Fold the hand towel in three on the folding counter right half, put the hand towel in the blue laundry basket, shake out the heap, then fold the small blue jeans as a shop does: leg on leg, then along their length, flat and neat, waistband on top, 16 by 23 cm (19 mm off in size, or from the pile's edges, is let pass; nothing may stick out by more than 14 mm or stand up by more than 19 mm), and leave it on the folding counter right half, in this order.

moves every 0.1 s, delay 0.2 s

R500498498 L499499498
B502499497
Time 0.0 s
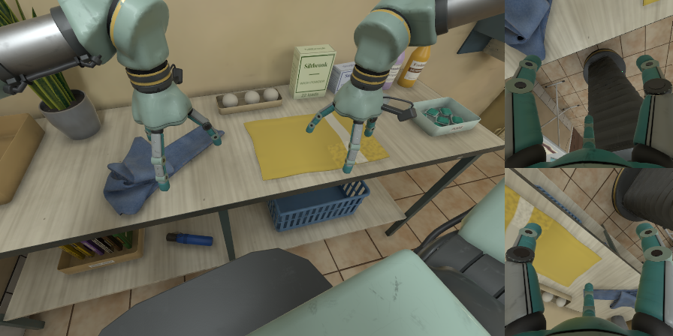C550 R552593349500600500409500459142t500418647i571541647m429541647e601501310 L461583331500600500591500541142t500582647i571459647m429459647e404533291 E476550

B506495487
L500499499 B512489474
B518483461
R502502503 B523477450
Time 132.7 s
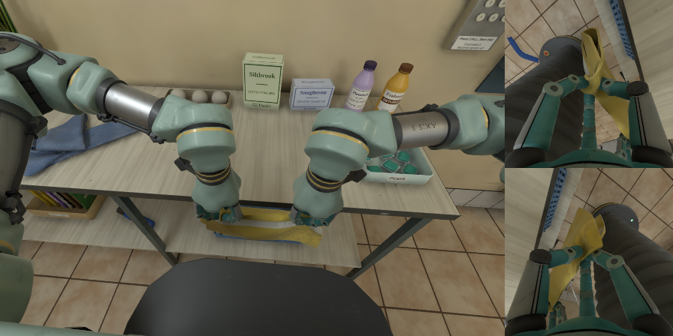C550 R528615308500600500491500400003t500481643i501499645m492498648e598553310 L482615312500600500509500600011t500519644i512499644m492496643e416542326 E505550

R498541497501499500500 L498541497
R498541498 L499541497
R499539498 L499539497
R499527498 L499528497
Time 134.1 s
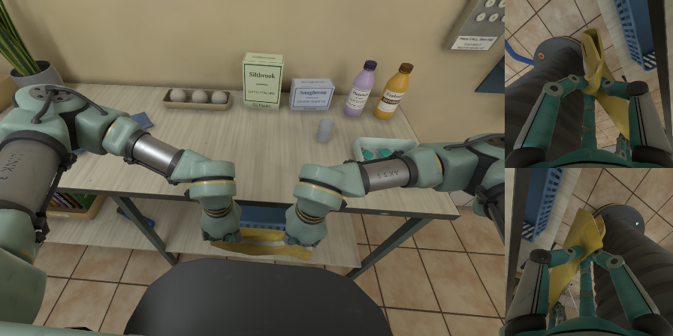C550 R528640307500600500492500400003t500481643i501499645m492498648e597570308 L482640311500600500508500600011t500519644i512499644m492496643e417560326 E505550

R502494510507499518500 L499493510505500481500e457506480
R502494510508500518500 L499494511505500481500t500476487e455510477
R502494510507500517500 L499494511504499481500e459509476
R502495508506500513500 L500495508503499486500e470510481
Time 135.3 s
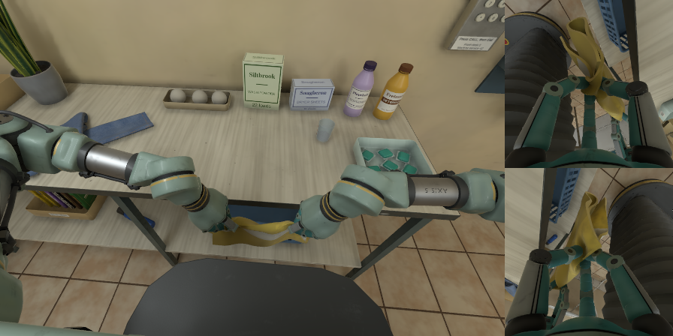C550 R528637313470595512490510401003t500481643i501499645m492498648e614576294 L482637317531595508506490599010t500520644i511499644m492497644e396565316 E505550

R500503499e500503501 L500503499e500505500
R500507499e500508501 L500507499e500509500
R500512499e500513501 L500512499e500514500
R500516499e500518501 L500516499e500518500
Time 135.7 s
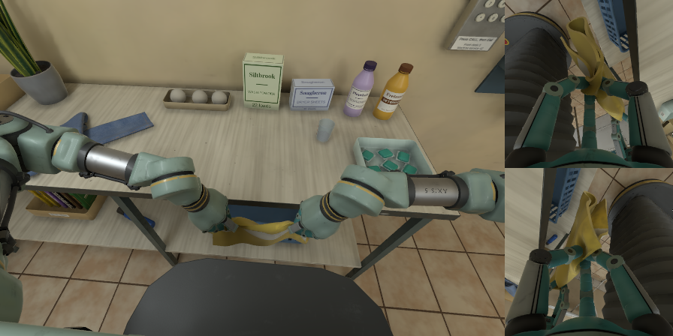C550 R528637313470595513490510401003t500481643i501499645m492498648e614576294 L482637317531595508506490599010t500520644i511499644m492497644e396565316 E505550

R500520499e500521501 L500520499e500522500
R500524499e500526501 L500524499e500526500
R500528499e499529500 L500528499e500529500
R500532499e499532499 L500531499e500532500
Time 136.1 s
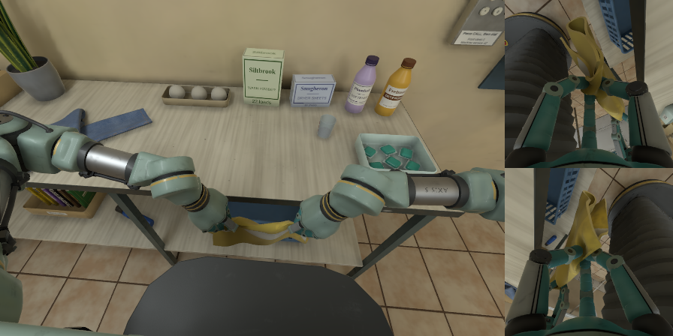C550 R528637313470595512490510401003t500481643i501499645m492498648e614575294 L482637317531595508506490599010t500520644i511499644m492497644e396564316 E505550

R500534499e499533499 L500534499e501533499
R500531499e499531499 L500531498e501532500
R500528499e499529500 L500528498e500529500
R500526499e500528501 L500526499e500528500
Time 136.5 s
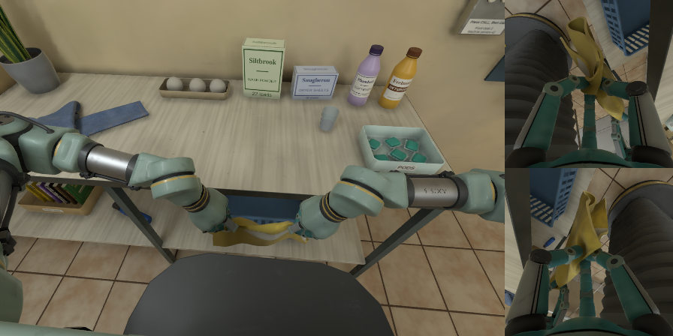C550 R528638313470595512490510401003t500481643i501499645m492498648e614576294 L482638317531595507506490599010t500520644i511499644m492497644e396565316 E505550

R500527499e500529500 L500527499e500529500
R500528498e500529500 L500528499e500529500
R500527499e500528500 L500527499e500528500
R500525499e500527501 L500525499e500527500
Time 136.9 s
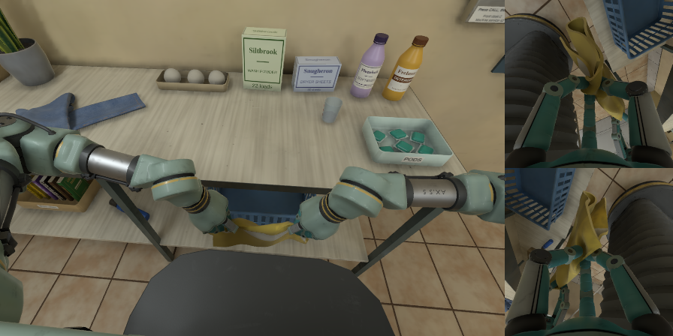C550 R528639313470595512490510401003t500481643i501499645m492498648e614576294 L482639317531595508506490599010t500520644i511499644m492497644e396566316 E505550

R500526499e499528501 L500526499e500528500
R500527499e499529501 L500527499e500529500
R500529499e499531500 L500529499e500531500
R500530499e499531500 L500529499e500531500
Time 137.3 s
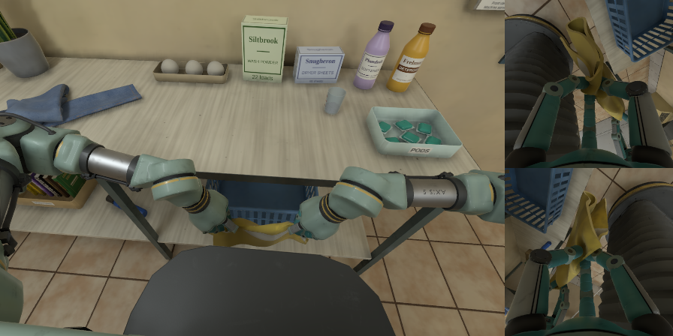C550 R528639313470595513490510401003t500481643i501499645m492498648e614576294 L482639317531595508506490599010t500520644i511499644m492497644e396565316 E505550

R500529499e499530500 L500528499e500530500
R500527499e499529500 L500527499e500529500
R500526499e499528501 L500526499e500528500
R500527499e499529500 L500528499e500529500
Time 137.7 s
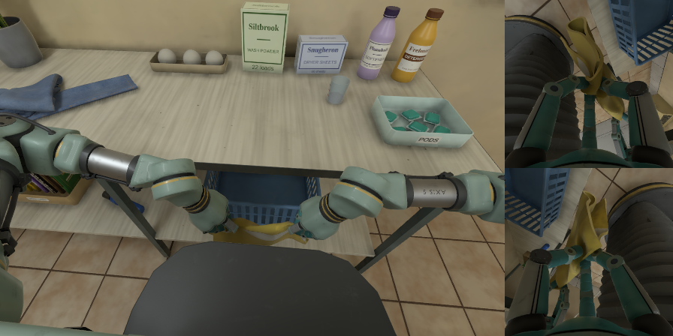C550 R528639313470595512490510401003t500481643i501499645m492498648e614576294 L482639317531595508506490599010t500520644i511499644m492497644e396565316 E505550

R500527499e499529500 L500528499e500529500
R500527499e499528500 L500527499e500529500
R500526499e499527501 L500526499e500528500
R500528499e499529501 L500527499e500529500
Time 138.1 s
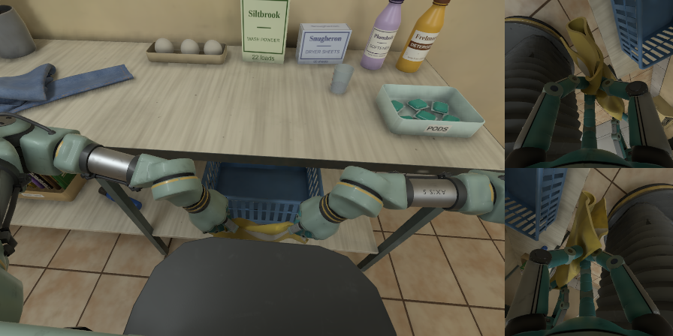C550 R528639313470595512490510401003t500481643i501499645m492498648e614576294 L482639317531595508506490599010t500520644i511499644m492497644e396565316 E505550

R500529499e499530500 L500529499e500530500
R500528499e499530500 L500528499e500530500
R500528499e499530500 L500528499e500530500
R500528499e499530500 L500528499e500530500
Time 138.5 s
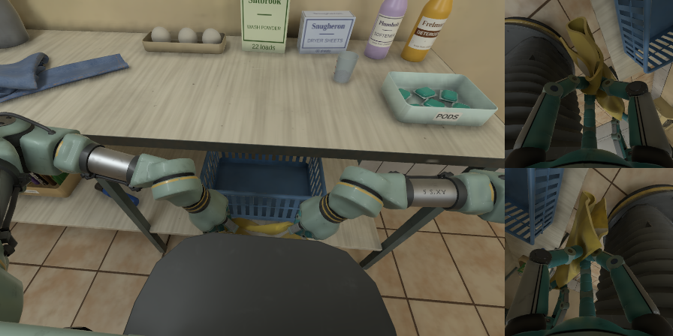C550 R528639313470595512490510401003t500481643i501499645m492498648e614576294 L482639317531595508506490599010t500520644i511499644m492497644e396565316 E505550

R500528499e499530500 L500528499e500530500
R500528500e499529500 L500528500e500530500
R500528500e499529500 L500528500e500529500
R500527499e499528500 L500527500e500528500
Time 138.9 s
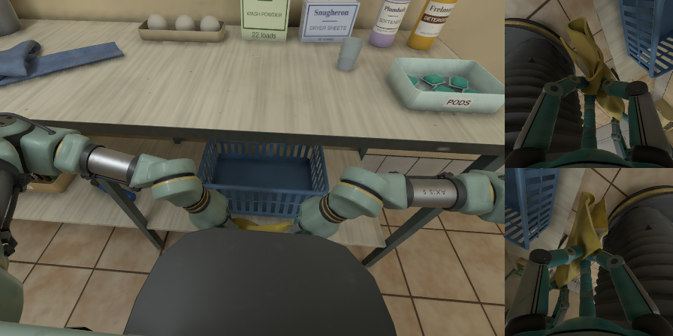C550 R528639313470595512490510401003t500481643i501499645m492498648e614576294 L482639317531595508506490599010t500520644i511499644m492497644e396566316 E505550

R500526499e499527501 L500526499e500527500
R500527499e499529501 L500527499e500529500
R500528499e500530501 L500528499e500530500
R500529499e499531500 L500529499e500531500
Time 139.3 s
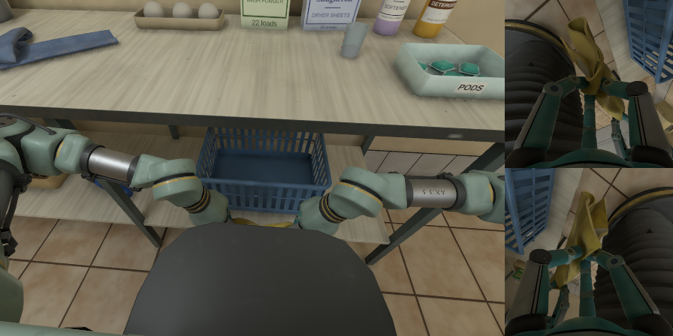C550 R528639313470595512490510401003t500481643i501499645m492498648e614577294 L482639317531595508506490599010t500520644i511499644m492497644e396566316 E505550

R500528499e499530500 L500528499e500530500
R500527499e499529500 L500527499e500529500
R500525499e500527501 L500525499e499528500
R500522499e500525501 L500522499e499525500
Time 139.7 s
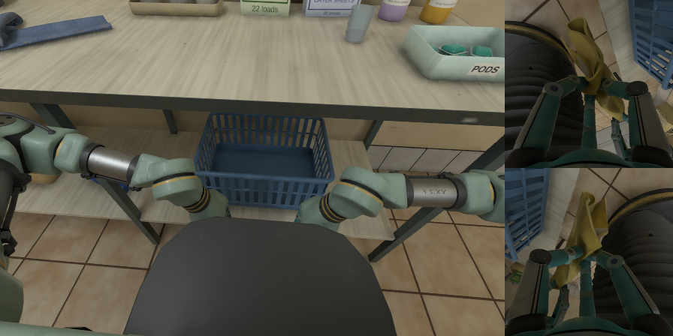C550 R528639313470595512490510401003t500481643i501499645m492498648e614576294 L482639317531595508506490599010t500520644i511499644m492497644e396565316 E505550

R500518500e500521501 L500517500e499521500
R500513500e500516501 L500513500e499516500
R500508500e499511501 L500509500
hold
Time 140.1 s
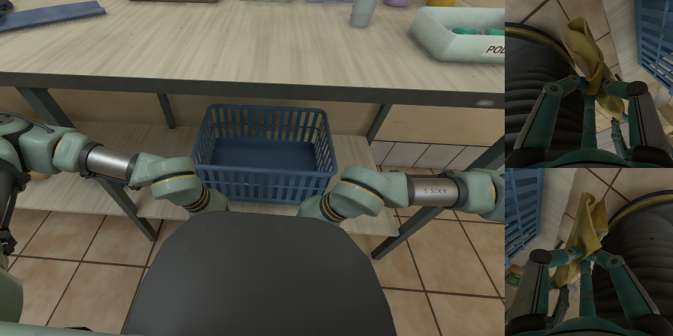C550 R528638313470595512490510401003t500481643i501499645m492498648e614576294 L482638317531595507506490599010t500520644i511499644m492497644e396565316 E505550

R500502499
hold
hold
hold
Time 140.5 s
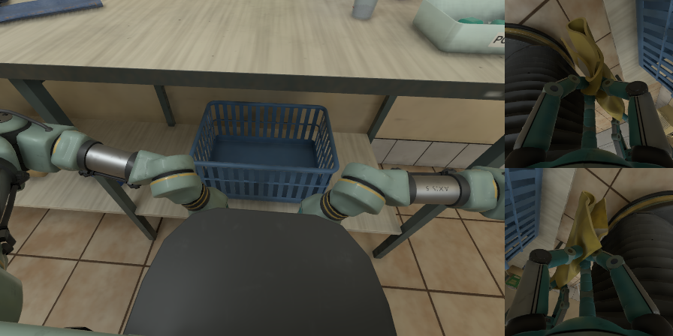C550 R528636313470595512490510401003t500481643i501499645m492498648e614575295 L482637317531595508506490599010t500520644i511499644m492497644e396564317 E505550

hold
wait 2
R500493507503500503500 L500493506503500497500
R501487514507501505500 L500487513506500493500
R501482520510501508500 L499482520509499490500
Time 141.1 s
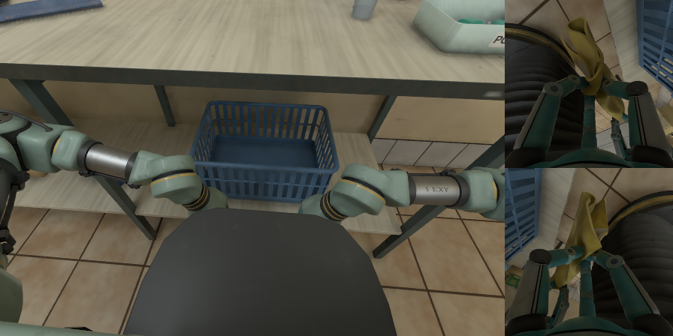C550 R528637313470595512490510401003t500481643i501499645m492498648e614575294 L482637317531595508506490599010t500520644i511499644m492497644e396564317 E505550

R501480522511501509500 L499480522509499489500
R501480522511501509500 L499480523510499489500
R502479523511501509500 L500480523509499489500
R502480523511501509500 L500480523510499489500
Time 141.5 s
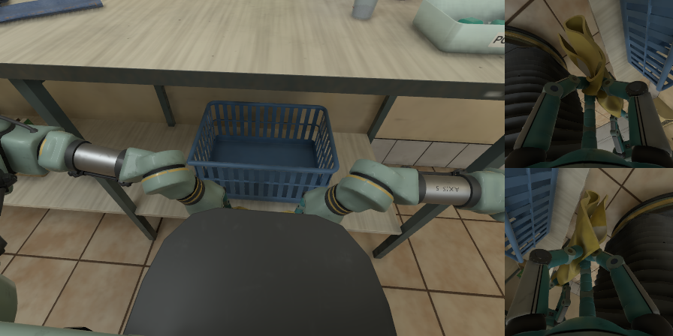C550 R528632319464591521489518402003t500481643i501499645m492498648e618575292 L482632322539591515505482598010t500520644i511499644m492497644e391564313 E505550

R502480523511501509500 L500479523510498489500t500475486
R502480523511501509500 L500479523510499489500
R502480524511501509500 L500480524510499489500e488500488
R501482525511502507500 L500482525510498491500
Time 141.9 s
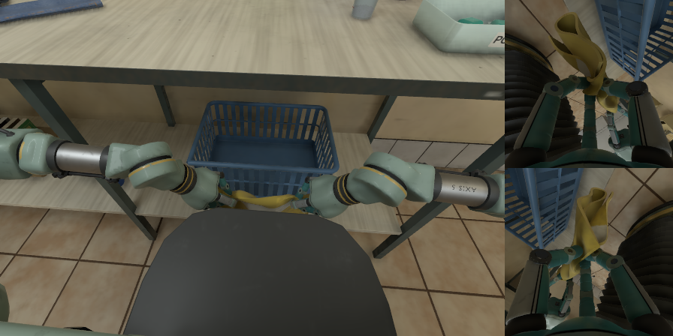C550 R528626327455584531485528405003t500481643i501498645m492498648e621575287 L483626330549584524501472596010t500520644i511500644m491497644e385564309 E505550

R501484527511502505500 L500483527510498493500
R501485528512502504500e499501500 L500485529510497494500
R501485530512503504500e499500501 L500485530511497495500
R501485530512503503500e498501502 L500486529511497495500
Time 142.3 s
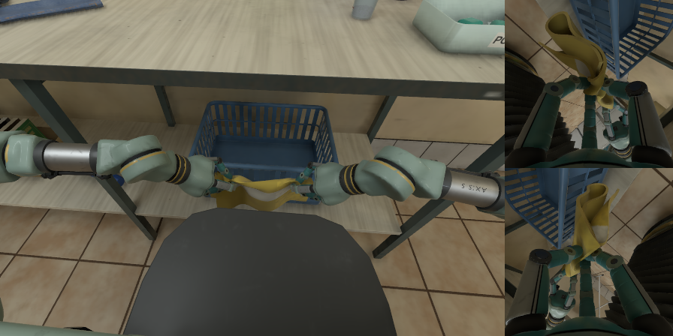C550 R528620335449576541481537409004t500481644i501498645m492498648e623575285 L483620339557575533496462592010t500520645i510500644m491498644e382564305 E505550

R500485530511503503500 L501485530511497495500t500474485
R500486530511502503500 L501486530511498495500
R500487528511502503500 L500487528510498495500
R501490520m541484462 L500490520
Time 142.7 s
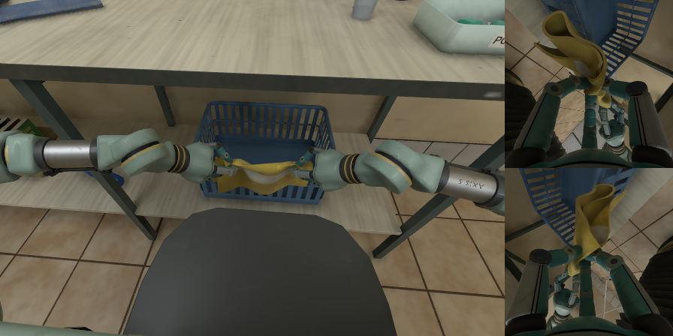C550 R529616345448568552477548415004t500481644i501498645m492497648e623576285 L483616349560568543491452587010t500520645i510500643m491498644e381565305 E505550

hold
L500496504502499499500
hold
hold
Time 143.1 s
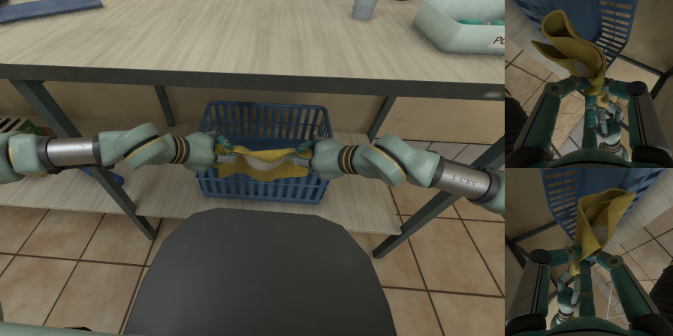C550 R529613353448562559475554420004t500481644i501498645m492497648e622577285 L483613356561562549488445583010t500520645i510500643m491498644e382566304 E505550

hold
hold
hold
hold
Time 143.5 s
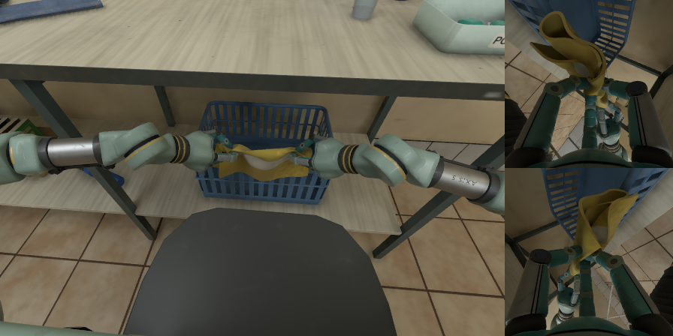C550 R529613353448561559474555420004t500481644i501498645m492497648e622577285 L484612357561561550488445582010t500520645i510500643m491498644e382567304 E505550

hold
hold
hold
hold
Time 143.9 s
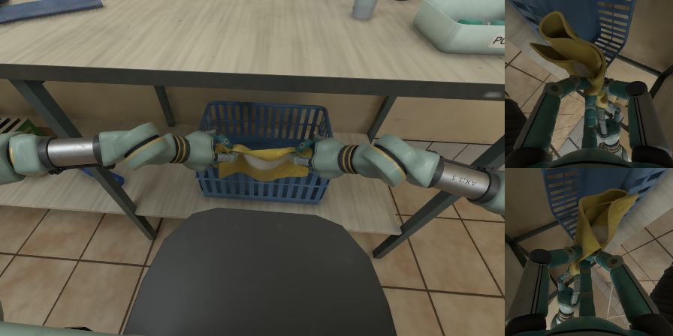C550 R529613353448561559474555420004t500481644i501498645m492497648e622577285 L484612357561561550487445582010t500520645i510500643m491498644e382567304 E505550

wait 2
Le500512497
Le501521495
Le501528493
Le503529493
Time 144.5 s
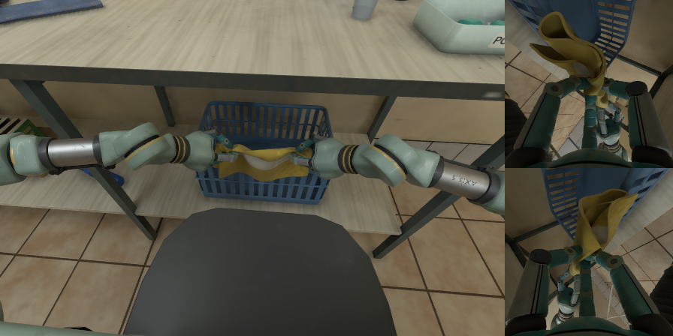C550 R529613353448561559474555420004t500481644i501498645m492497648e622577285 L484612357561561550488445583010t500520645i510500643m491498644e382567304 E505550

Le503530492
Le505530492
Le506530492
hold
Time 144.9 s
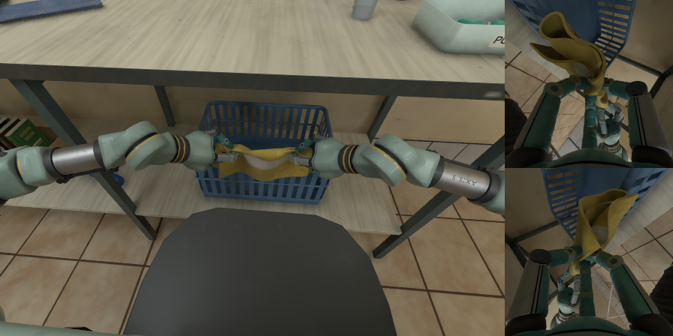C550 R529612353448562559474555420004t500481644i501498645m492497648e622577285 L484612357561561550488445583010t500520645i510500643m491498644e382576302 E505550

R500499500
hold
hold
hold
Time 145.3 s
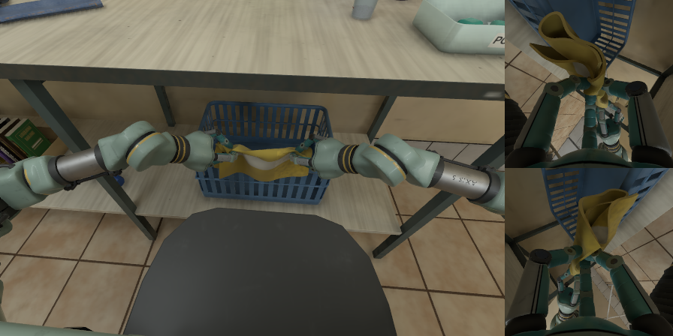C550 R529613353448562559474555420004t500481644i501498645m492497648e622577285 L483612357561561550488445583010t500520645i510500643m491498644e383583300 E505550

R501498508502501499500 L501498508502499500500
R501497517504502499500 L502497517504498501500
R502497525506503498500 L503497525506497501500
R502497527506503498500 L503497527507497501500
R502497528506503497500e491500511 L503497528507497501500
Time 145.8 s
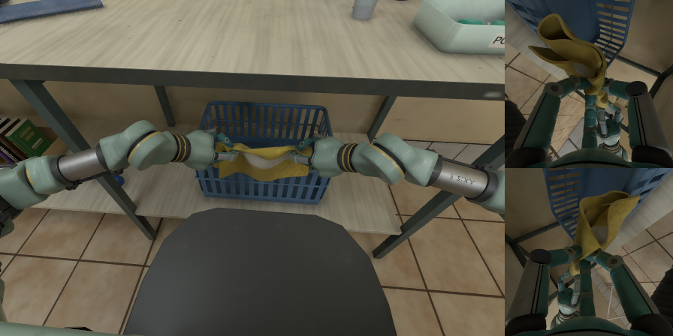C550 R529612355448561560474556421004t500481644i501498645m492497648e621577286 L484612359561561551487444582010t500520645i510500643m491498644e384583301 E505550

R502497527506503497500e489500512 L502497528507497502500
R502497528506503497500e489500512 L503496528506497502500m530514474
R502497528506503497500e488503511 L502497528506497502500
R502498529506503497500e487502512 L503498529506497502500
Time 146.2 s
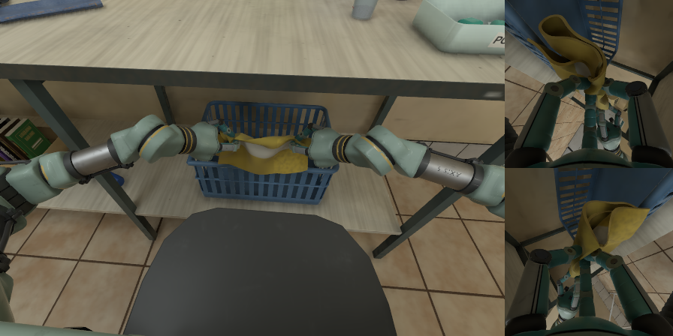C550 R530612364452558565474561426004t500481644i501498645m492497648e618578289 L485611368558558557486438577010t500520645i510500643m491498644e388585303 E505550

R502499531505503496500 L503500530505497503500
R502501532504503496500 L503501532504497503500
R502502533503503496500 L503501532504497504500
R502502532503503496500 L503502533504497503500
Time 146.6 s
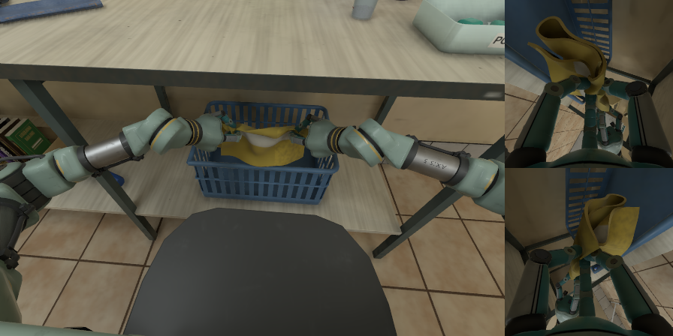C550 R530612374456556570473567430004t500480644i500498645m492497648e615578293 L485611377555556562485433573011t500520645i510500643m491498644e392585307 E505550

R503502531503503496500 L503502531504497503500
R502501522 L502501522
L501499512
L500498503501499501500
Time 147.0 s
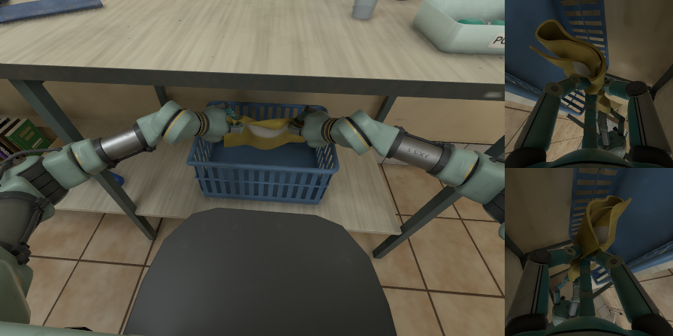C550 R531613385461556573474570433004t500480644i500498645m492497648e609578297 L486613388551555566486430570011t500520645i510500643m491498644e398585311 E505550

L500498500
hold
hold
R500508503498501498500 L500508504498500502500
